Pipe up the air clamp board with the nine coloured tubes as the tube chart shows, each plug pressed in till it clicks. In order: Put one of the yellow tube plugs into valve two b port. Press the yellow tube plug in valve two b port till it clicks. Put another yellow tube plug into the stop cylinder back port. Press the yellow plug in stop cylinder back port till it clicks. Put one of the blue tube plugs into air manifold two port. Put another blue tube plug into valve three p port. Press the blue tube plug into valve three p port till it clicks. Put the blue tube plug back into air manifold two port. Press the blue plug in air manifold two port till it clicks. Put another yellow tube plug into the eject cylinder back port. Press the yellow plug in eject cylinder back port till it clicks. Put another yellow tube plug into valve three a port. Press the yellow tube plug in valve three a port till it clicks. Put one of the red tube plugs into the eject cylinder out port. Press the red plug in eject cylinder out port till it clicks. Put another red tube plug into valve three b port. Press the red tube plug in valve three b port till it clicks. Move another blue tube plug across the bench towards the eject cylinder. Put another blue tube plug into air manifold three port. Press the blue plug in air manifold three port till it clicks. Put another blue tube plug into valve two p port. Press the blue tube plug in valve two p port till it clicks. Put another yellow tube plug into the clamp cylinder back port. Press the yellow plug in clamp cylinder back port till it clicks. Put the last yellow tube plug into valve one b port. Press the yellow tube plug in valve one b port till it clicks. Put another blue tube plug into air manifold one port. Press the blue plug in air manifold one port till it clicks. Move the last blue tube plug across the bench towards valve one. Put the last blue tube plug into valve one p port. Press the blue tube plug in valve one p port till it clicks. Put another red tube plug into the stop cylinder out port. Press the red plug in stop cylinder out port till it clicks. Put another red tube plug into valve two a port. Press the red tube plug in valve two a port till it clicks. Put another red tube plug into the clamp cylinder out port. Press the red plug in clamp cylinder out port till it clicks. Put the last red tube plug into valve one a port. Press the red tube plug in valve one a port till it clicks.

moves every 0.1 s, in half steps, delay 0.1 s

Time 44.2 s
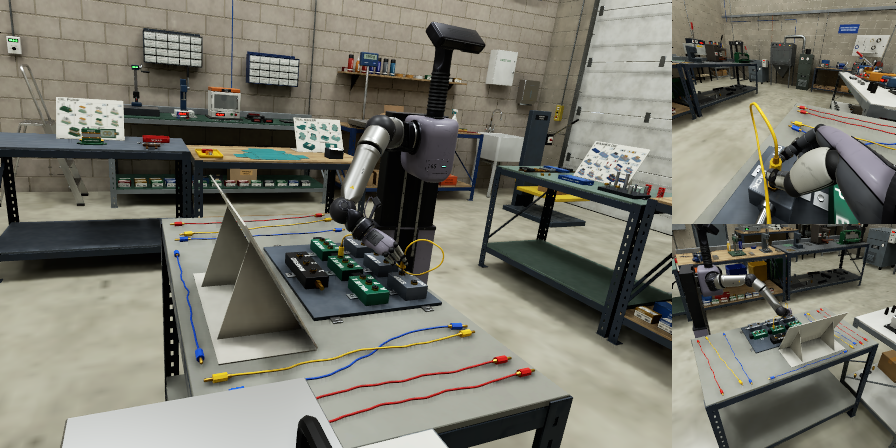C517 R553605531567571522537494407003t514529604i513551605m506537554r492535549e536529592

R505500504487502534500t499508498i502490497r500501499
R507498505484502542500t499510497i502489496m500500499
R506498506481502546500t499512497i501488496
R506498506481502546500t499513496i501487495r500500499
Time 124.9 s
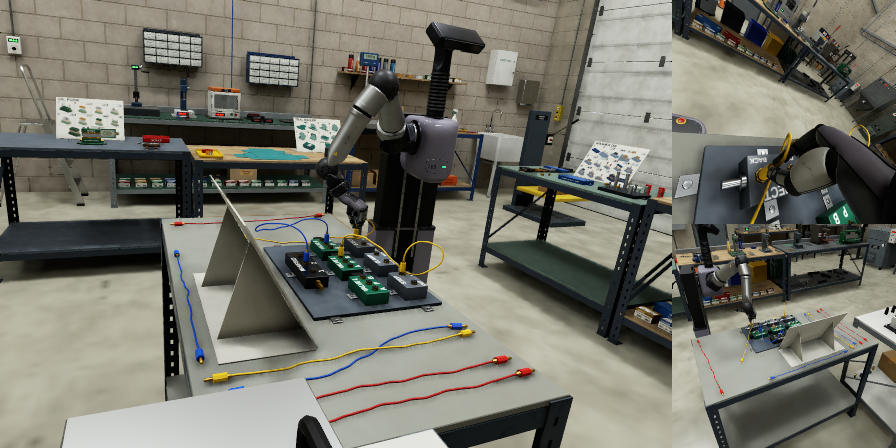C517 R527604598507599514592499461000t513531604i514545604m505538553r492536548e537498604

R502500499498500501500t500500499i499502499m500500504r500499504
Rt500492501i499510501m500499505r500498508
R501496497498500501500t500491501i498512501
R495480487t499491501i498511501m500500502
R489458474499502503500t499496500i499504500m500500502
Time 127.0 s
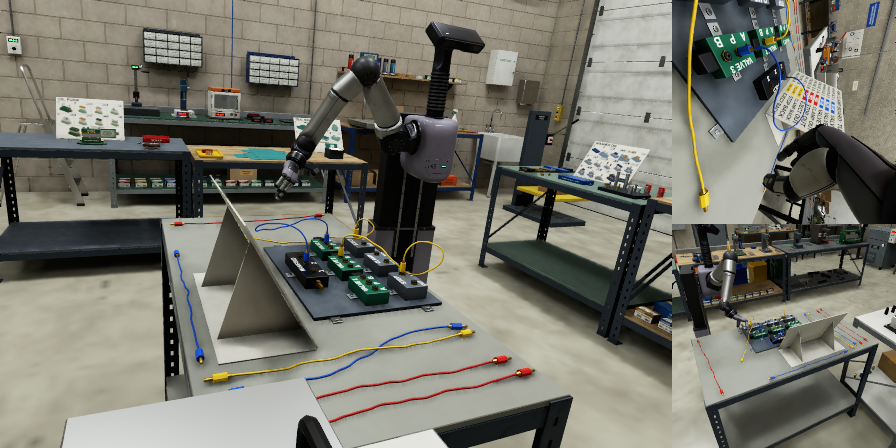C517 R461588604443582493512500401012t512522604i512557605m506537562r492534555e522491618

R420584515501540531500
R439580512501532524500
R459566508501520515500
R476548506
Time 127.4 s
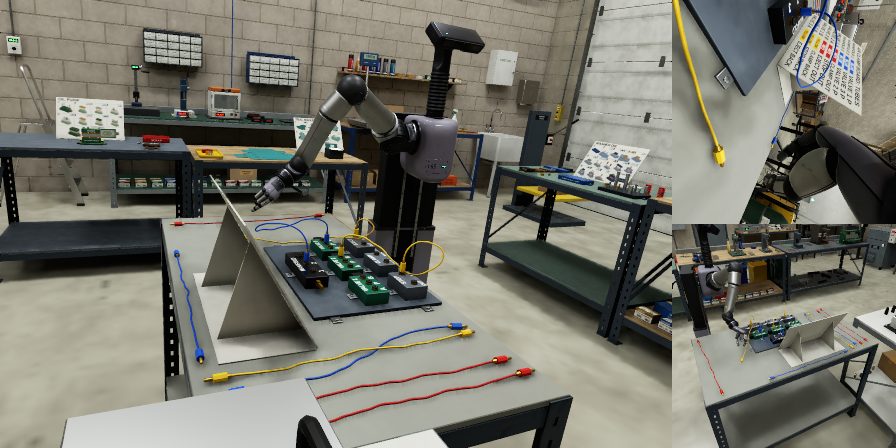C517 R445601607429569510487500401012t512522604i512557605m506537562r492534555e513505612

R488530504
R496516500
hold
hold
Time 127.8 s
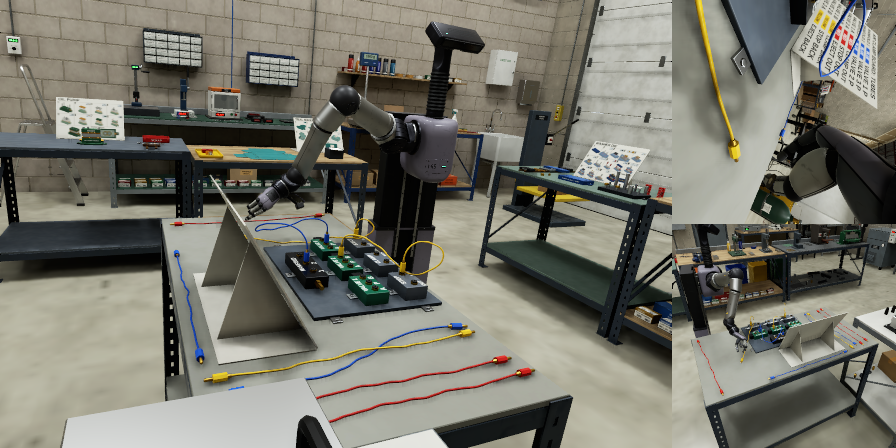C517 R441607608427567513482500402012t512522604i512557605m506537562r492534555e509512611

hold
hold
R501520502500498500500
R500542500
R500564500500496500500
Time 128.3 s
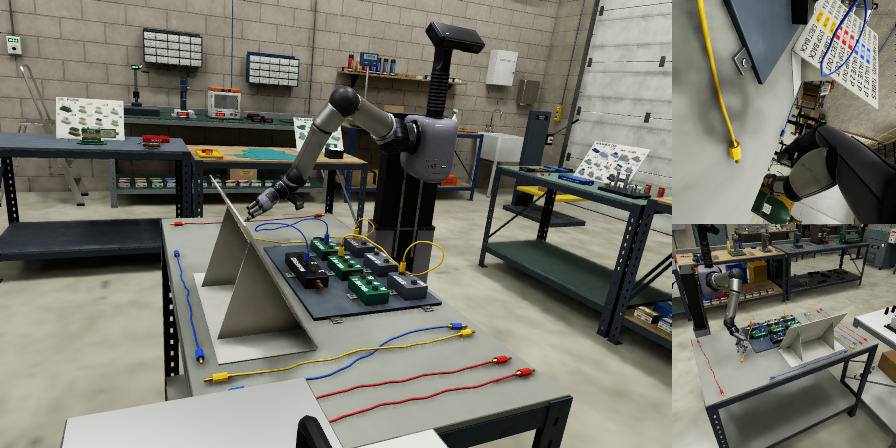C517 R441608608427567513483500401012t512522604i512557605m506537562r492534555e509512611

R501570497
R502562499
R503546501
R503530501
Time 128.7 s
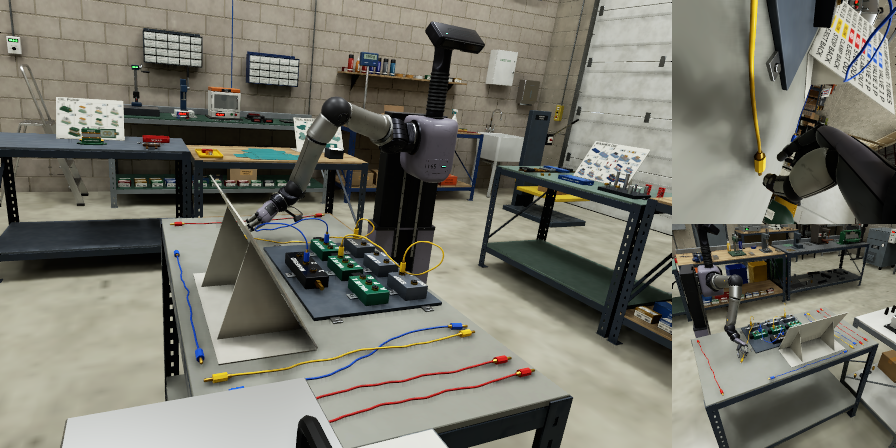C517 R441619608427567512484500401012t512523604i512557605m506537562r492534555e503521613

R503516501
hold
hold
hold
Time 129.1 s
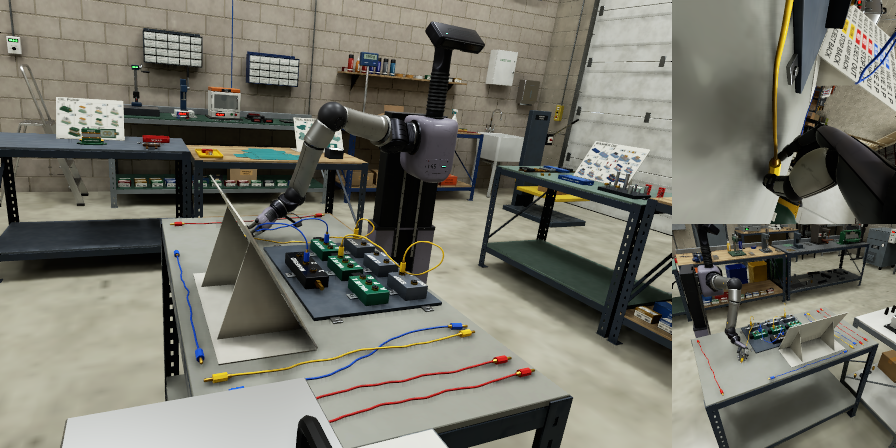C517 R441624608427567512485500401012t512522604i512557605m506537562r492534555e501524614

Rt500504500i500497500
Rt500505500i500496500
hold
Rt500504500i500496500
Rt500504500i500496500
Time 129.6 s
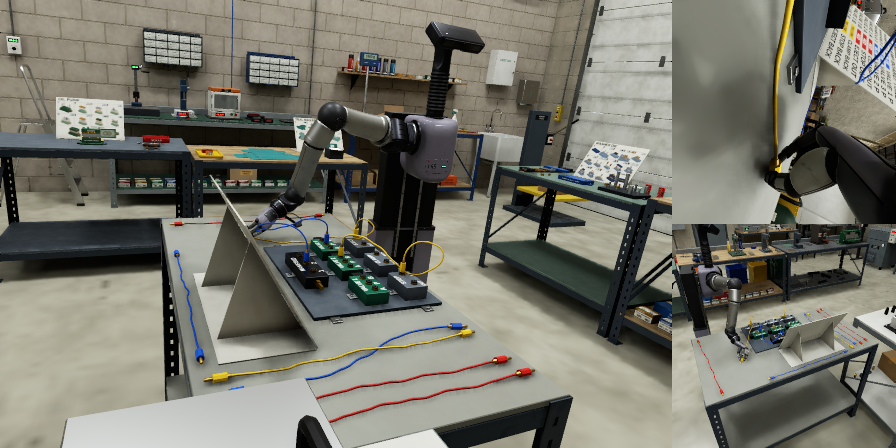C517 R441624608427567512485500401006t513527604i513553605m506537562r492534555e501524614

Rt500504500i500496500
Rt500502499i500498499
Rt501506498i501494498m500500499r500500499
R502486499t501511496i502490496m500500497r500500497
R502464499t501514495i502487495e512472496
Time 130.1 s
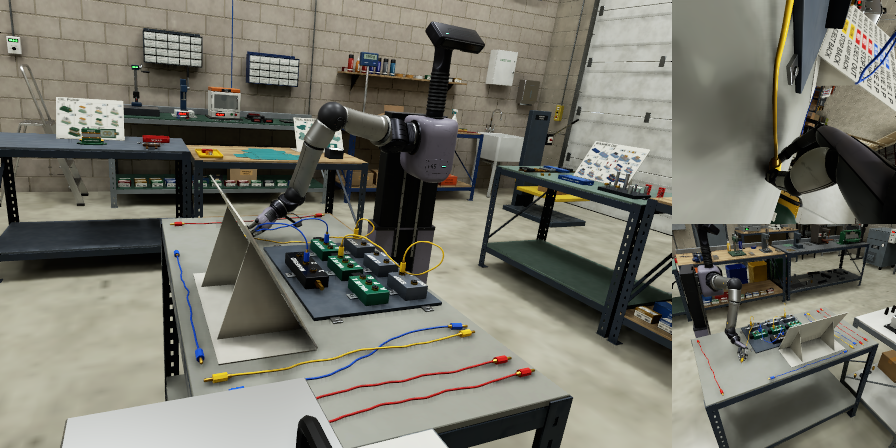C517 R441624608427567512485500401003t513528605i513552605m505537562r492534555e501524614

R502430499499498494500m500500497
R502400499497498481500m500500497r500500498
R500380500496496471500r500500498
R498374501495494464500m500500497r500500498
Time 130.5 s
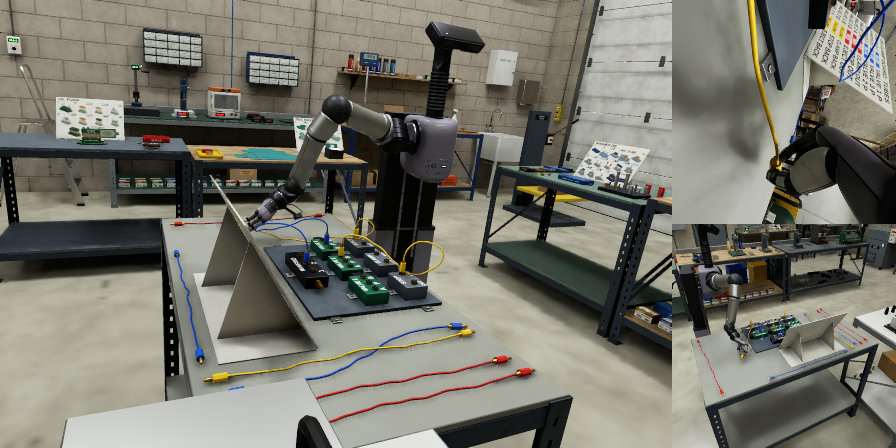C517 R441615608429570510486500401002t512529604i513551605m506537558r492534552e505516613

R506382499495492460500r500500498
R518392495497490456500
R541408483496486450500t502513496m500500498r500501498e536436526
R566426467499480442500e539456509
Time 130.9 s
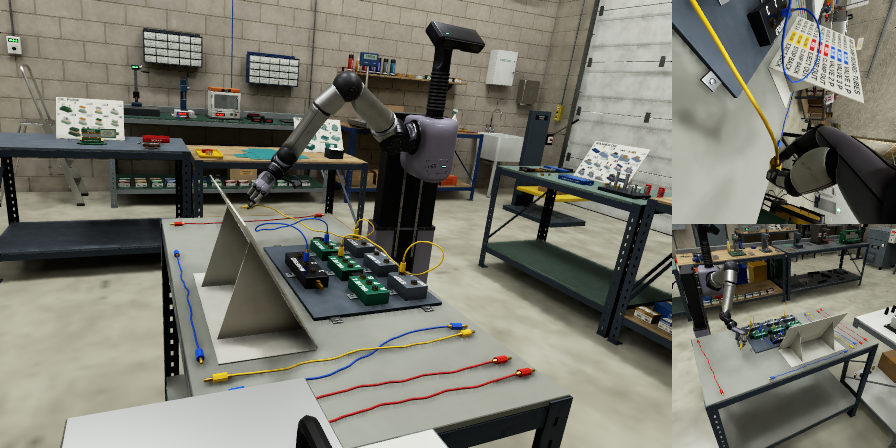C517 R443595606446584505490500400002t512529604i513551605m506537556r492534550e512499619

R590448452500472436500e531478495
R604470445504466430500m500501498r500501498e518494491
R609484442507460428500e503510485
R609494442512454428500e490524481
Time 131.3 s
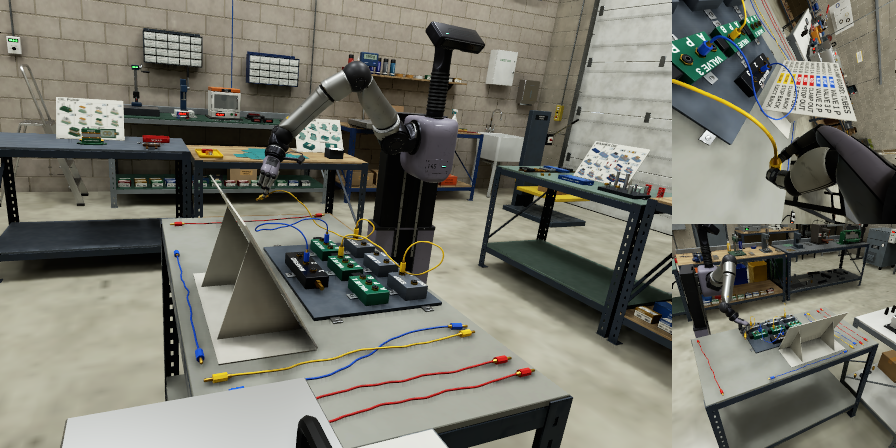C517 R456585599478597499505500400002t513529604i513551605m506537554r492535548e517493619

R609500440516450432500e485536476
R606502439520446435500e482546471
R606502439524444439500e485552467
R606502439527442445500
